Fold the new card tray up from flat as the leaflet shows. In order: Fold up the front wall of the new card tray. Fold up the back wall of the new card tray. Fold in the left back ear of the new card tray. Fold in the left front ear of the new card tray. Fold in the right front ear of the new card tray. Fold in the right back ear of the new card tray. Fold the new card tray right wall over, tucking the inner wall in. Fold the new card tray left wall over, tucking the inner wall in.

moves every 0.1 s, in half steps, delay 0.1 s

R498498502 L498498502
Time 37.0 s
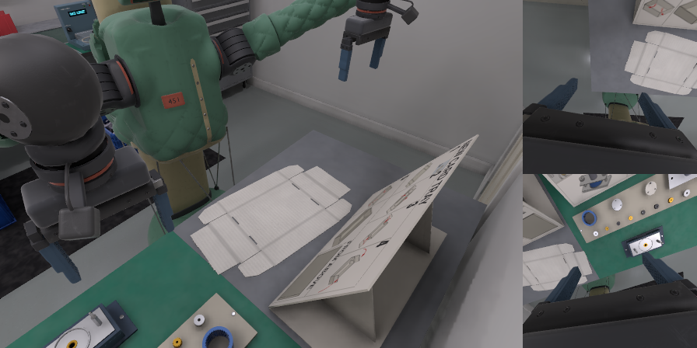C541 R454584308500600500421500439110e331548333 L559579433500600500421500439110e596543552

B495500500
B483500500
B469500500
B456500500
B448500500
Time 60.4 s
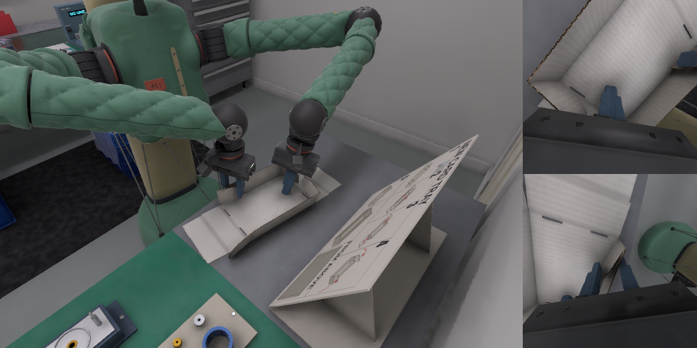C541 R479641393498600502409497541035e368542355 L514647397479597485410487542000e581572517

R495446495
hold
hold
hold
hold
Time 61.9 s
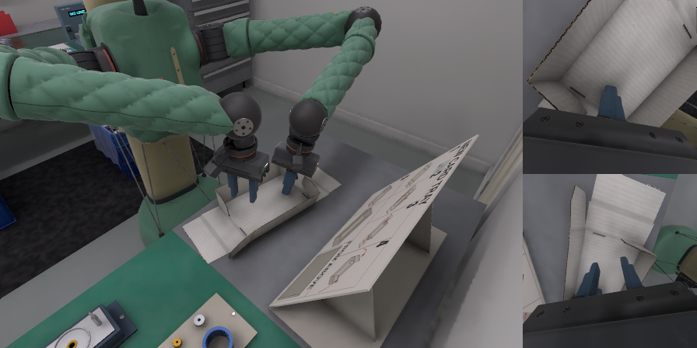C541 R488629373499600501409499541038e367540356 L514647397479597485410487542000e581573517

R537502414502500500500e535530491
R537504416
R534512420500502500500
R517530436
R499546451
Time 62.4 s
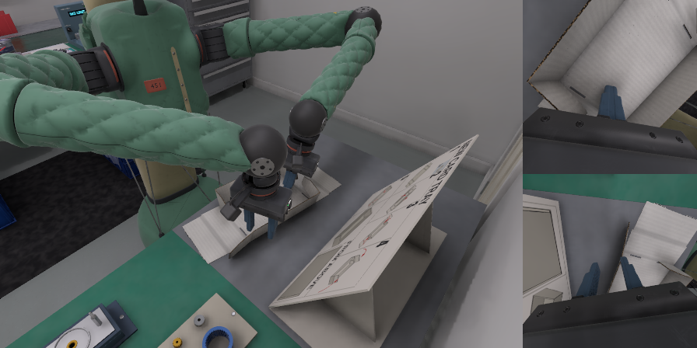C541 R498634349498600503409497542038e375548353 L514647397479597485410487542000e581572517

R477552466500500500500e502536487
R461550477502500502508e490532488
R453534501512500510500
R455518529521500516513
R471502554514500512500
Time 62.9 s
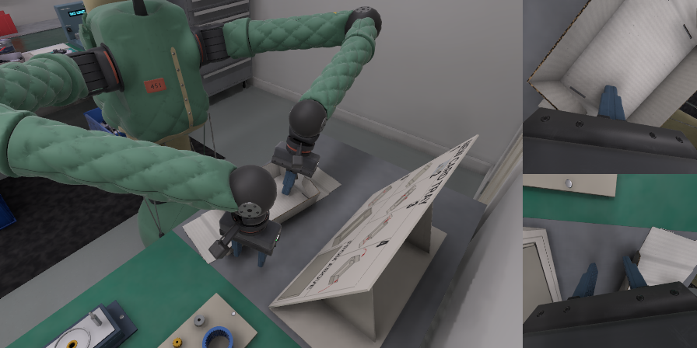C541 R489644346492599512410488541051e372555351 L514647397479597485410487542000e581572517

R488498569
R513496571500500500497e530494507
R536492560497500496486e547492510
R548490552490500492500e549490511
R547492542484500489490e543488512
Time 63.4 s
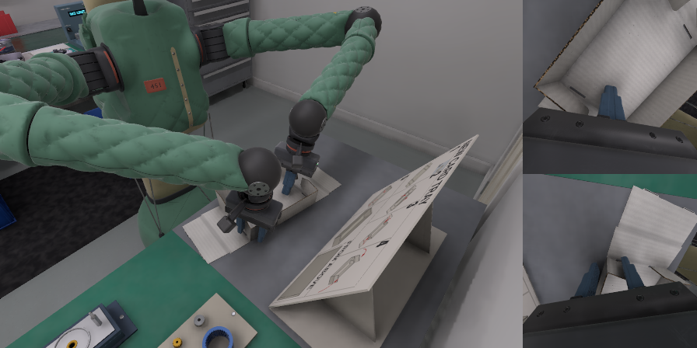C541 R494644362493599510410489541037e377551353 L514647397479597485410487542000e581572517

R541494533481500485500e537486513
R535494524481500483500
R521494514488500490500
R507488505495500497504
R498458502502500502500
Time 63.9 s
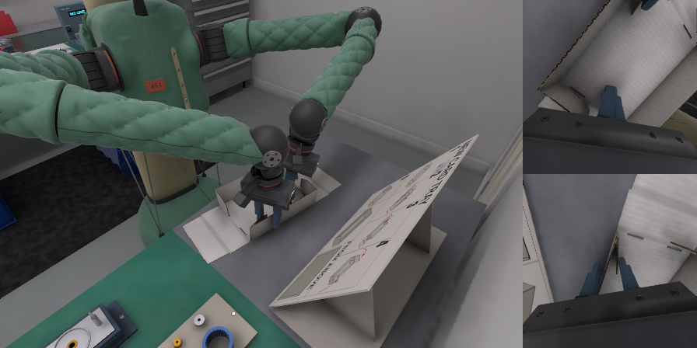C541 R502642367502600497409503542031e382546355 L514647397479596484410487542000e581573517

R490428502507498503496 L498502500502502498540
R474434501505486503500 L495476497503514493540
R455454500500474502485e465494496 L497444494506528487540e485468464
R438472493500468502500e451500491 L504420501507534482540e483452473
R428484487500468500493e443512486 L515416514505534483540e488456490
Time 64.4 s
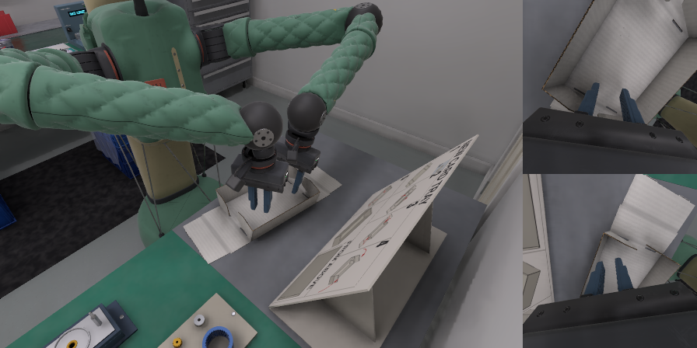C541 R496630367500600499404500530020e375542356 L514640396483598490416491554049e579569514

R424494484500466500500e438520485 L531440527505536483540e495474505
R427502481500468502495e441524487 L541474533507534484529e500490510
R429512479500468502500e443530486 L536502528507534484500
R431518478500468502494e445530488 L524514518507532484500
R431522478500468502500 L510520508504520489500
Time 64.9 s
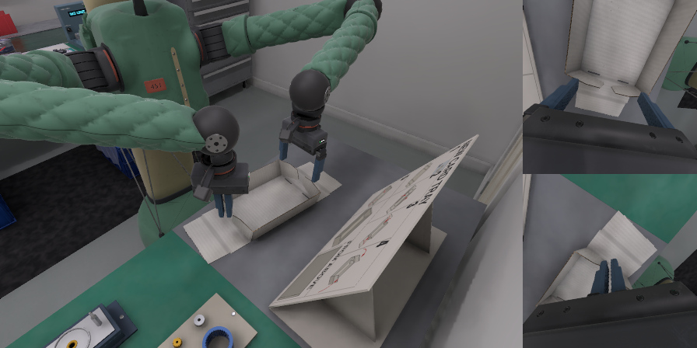C541 R476630362500600499400500499000e355545353 L523631403497600499437499578107e578560517

R432526476500468502500 L501520504
R439532477500468502500 L496516501
R443538478498466502500e460536491 L496514499500500500500
R454540480498466502500e472530493 L486514492
R468538483500468502500e482528493 L479514488500500500492
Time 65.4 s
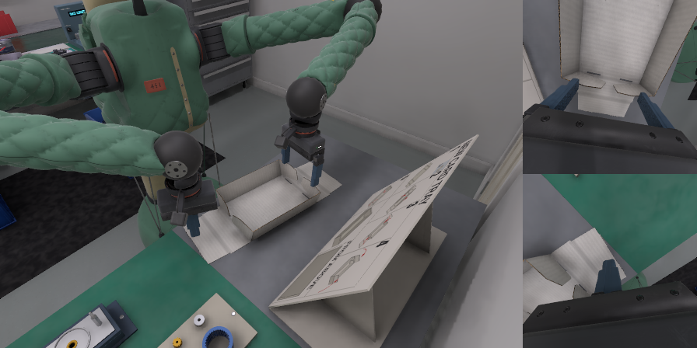C541 R458640355498600499406498465000e336555351 L522634402500600500442500582106e577561515

R479534488500468502500e493526493 L482516489
R488526492500468500500 L493518495500500500478
R496518499498470500500 L500518502
R498514502498476500500 L501516504
R498508502
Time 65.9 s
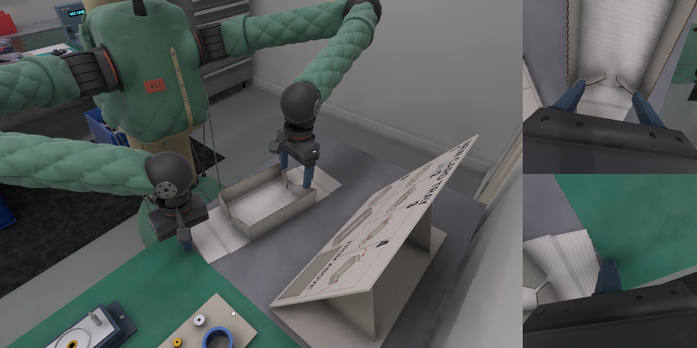C541 R454648353498600498420498440000e333560350 L520636400500600500443500582084e577562512

R500502502500496502500
hold
hold
R511500504500500500500
R522500508
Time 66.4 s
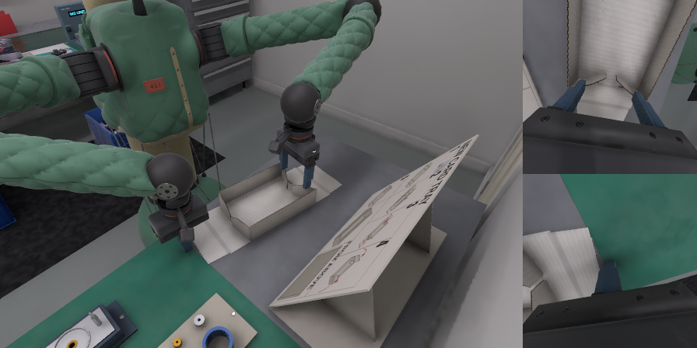C541 R454648353498600498421497438000e334560350 L520636400500600500443500582084e577562512

R522500510
R514500508498500498500
R509500504488498488500e498498500
R507498505478500480500
R507496507476510478500
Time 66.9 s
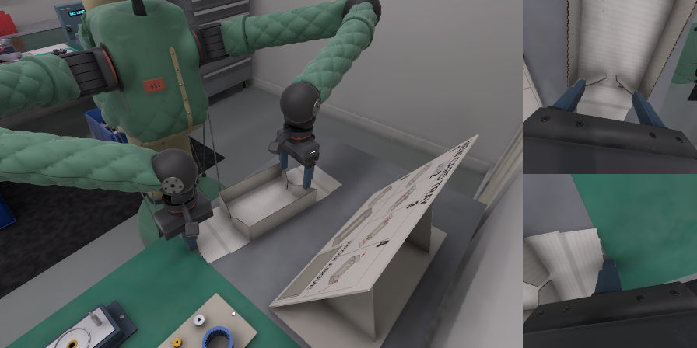C541 R457648354504599489421496438000e334558351 L520636400501600500443500582084e577562512

R508494509480518481500
R510486510490514488500
R512476512501504494500
R517468515514496489500
R519470515523492481500e471522499 L500516502500498502508
